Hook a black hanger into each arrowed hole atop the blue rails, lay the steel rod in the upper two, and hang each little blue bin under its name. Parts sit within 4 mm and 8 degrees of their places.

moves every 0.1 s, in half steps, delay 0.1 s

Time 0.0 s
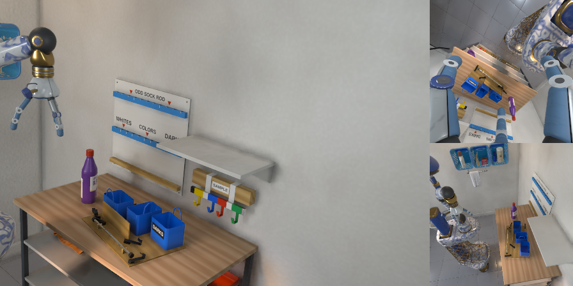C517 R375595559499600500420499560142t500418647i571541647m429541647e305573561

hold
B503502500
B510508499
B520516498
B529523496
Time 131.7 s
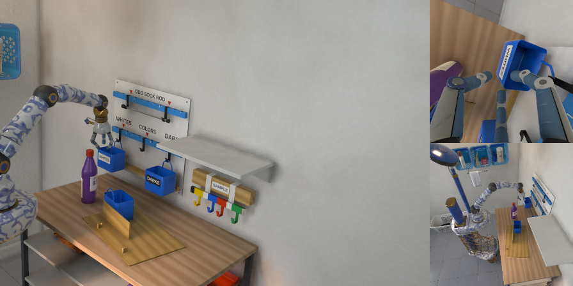C517 R371679765500596527582484555039t500473647i524514647m476514647e330601680

R541518442491574525500
R541516442491574522500
R540518443490572521500
R541518442490572521500
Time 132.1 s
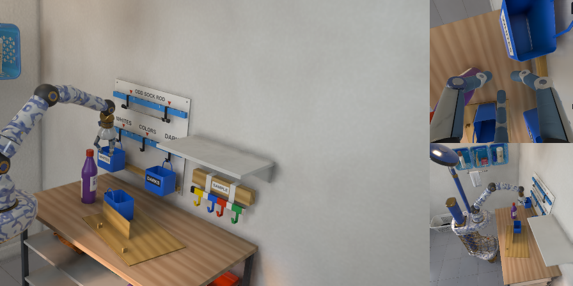C517 R379683752496597523600503503039t500473647i524514647m476514647e332599677

R541518442490574521500
R540518440490574521500
R540518440488574519500
R541518442487574518500
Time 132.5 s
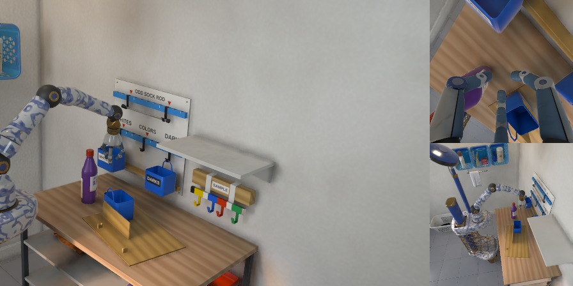C517 R388687739492598518585516450039t500473647i524514647m476514647e335600675

R541518442487574518500
R541518442485574517500
R541518442485574517500
R541518442484574515500
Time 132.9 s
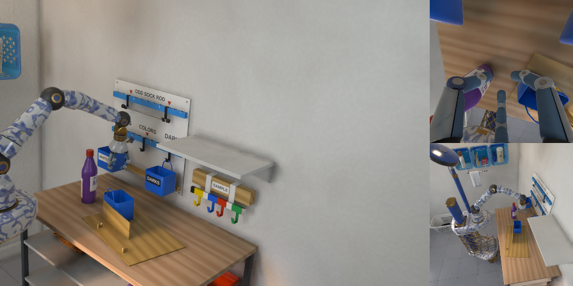C517 R396691726488598514543518411039t500473647i524514647m476514647e339602675

R541518442484574515500
R541518442483574514500
R541518442483576514500
R540518443481574512500
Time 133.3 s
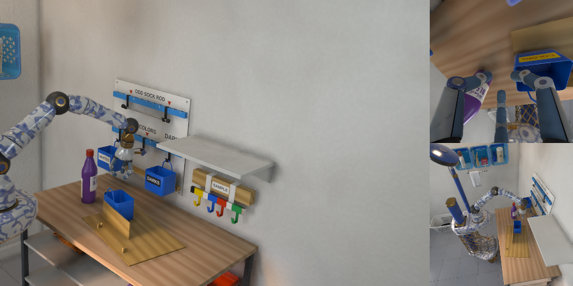C517 R405695714483598510487508401039t500473647i524514647m476514647e344606675

R540518443480574511500
R537518446481570509500
R534514451484560507500
R525510463487546507500
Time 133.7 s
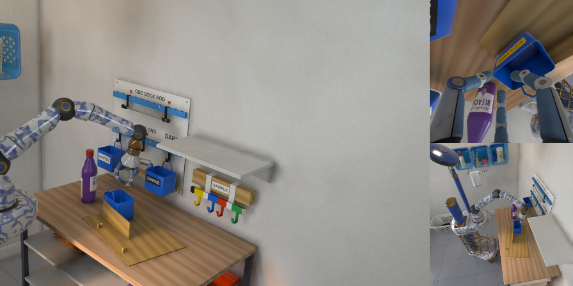C517 R413699701480598506438492422039t500473647i524514647m476514647e351611675

R518508475490532504500
R509504486494518503500
R503502494
R501500499
